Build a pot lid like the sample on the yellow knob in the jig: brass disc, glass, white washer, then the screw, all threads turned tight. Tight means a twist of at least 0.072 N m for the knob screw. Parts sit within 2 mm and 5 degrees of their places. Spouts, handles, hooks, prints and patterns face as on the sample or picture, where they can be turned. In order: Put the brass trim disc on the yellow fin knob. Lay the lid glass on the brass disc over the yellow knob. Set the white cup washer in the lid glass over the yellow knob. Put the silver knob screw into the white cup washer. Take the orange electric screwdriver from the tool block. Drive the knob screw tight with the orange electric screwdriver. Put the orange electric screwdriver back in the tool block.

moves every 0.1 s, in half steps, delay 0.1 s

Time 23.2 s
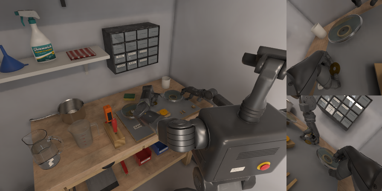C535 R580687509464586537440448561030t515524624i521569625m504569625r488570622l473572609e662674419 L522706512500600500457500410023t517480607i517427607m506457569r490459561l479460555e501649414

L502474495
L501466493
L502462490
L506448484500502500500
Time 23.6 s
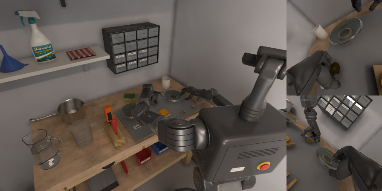C535 R580687509464586537440448561030t515524624i521569625m504569625r488570622l473572609e662674419 L522702511499600500457500410023t517480607i517427607m506457569r490459561l479460555e499649414

L512438473500504500500
L520438447500504500500
L531450421499504498500
L536472403499506498500
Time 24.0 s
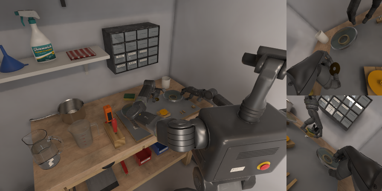C535 R580687509464586537440448561030t515524624i521569625m504569625r488570622l473572609e662674419 L526691504499600500455500411023t516480607i517427607m506457569r490459561l479460555e492647410

L540492397499506498500e449514448
L539512404
L536524412497502499500
L528530435
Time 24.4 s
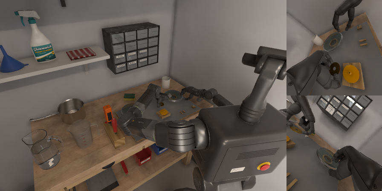C535 R580687509464586537439448561030t515524624i521569625m504569625r488570622l473572609e662674419 L533690485500600501453501412023t516480607i517427607m506457569r490459561l479460555e481650399

L519526459
L510518478
L504508489
L502502495
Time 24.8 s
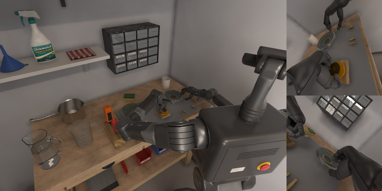C535 R580687509464586537439448561030t515524624i521569625m504569625r488570622l473572609e661674419 L537695477500600500452500412023t516480607i517427607m506457569r490459561l479460555e478654394

hold
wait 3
L501500497
L503502497
L503504497
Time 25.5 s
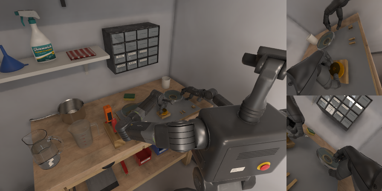C535 R580687509464586537440448561030t515524624i521569625m504569625r488570622l473572609e661674419 L537695477500600500452500412023t516480607i517427607m506457569r490459561l479460555e478654393

hold
L501500497
hold
L501504497
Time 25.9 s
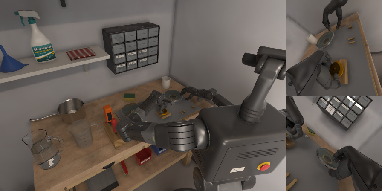C535 R580687509464586537440448561030t515524624i521569625m504569625r488570622l473572609e661674419 L537696477500600500452500412023t516480607i517427607m506457569r490459561l479460555e478654393

L501510497
L502510499
L502508499t500498500
Lt500499500i500501500
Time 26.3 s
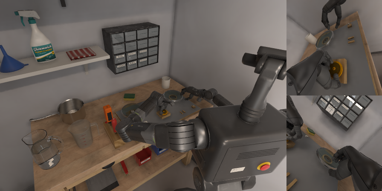C535 R580687509464586537440448561030t515524624i521569625m504569625r488570622l473572609e661674419 L537698477500600500452500412023t516480607i517427607m506457569r490459561l479460555e479655393

Lt500501500i500499500
Lt500502500i500498500
Lt500503500i500497500
Lt500503500i500496500m500500503r500500502l500500502
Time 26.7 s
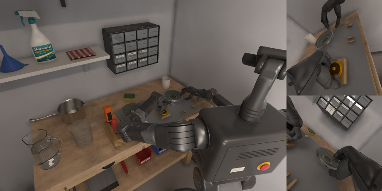C535 R580687509464586537440448561030t515524624i521569625m504569625r488570622l473572609e662674419 L537699477500600500452500412025t516481607i517426607m506457569r490459561l479460555e479655393

Lm500500504r500501503
Lm500500504r500501503
Lm500500503r500500502l500500502
Lr500500502
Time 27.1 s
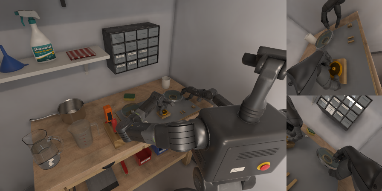C535 R580687509464586537440448561030t515524624i521569625m504569625r488570622l473572609e662674419 L537699477500600500452500412029t516484607i516422607m506457573r490460564l478460558e479655393

hold
Ll500501501
Lr500500501
hold
L499488498
L499468498l501500500
L489452514
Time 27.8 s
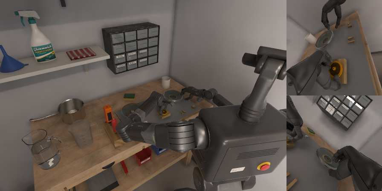C535 R580687509464586537440448561030t515524624i521569625m504569625r488570622l473572609e661674419 L537698477500600500452500412029t516484607i516422607m506457574r490460566l478461559e479655393

L467450539501498502500
L447460563501494502500t500495500i500505500
L435472577500490500500
L430482584500488500500i500505500
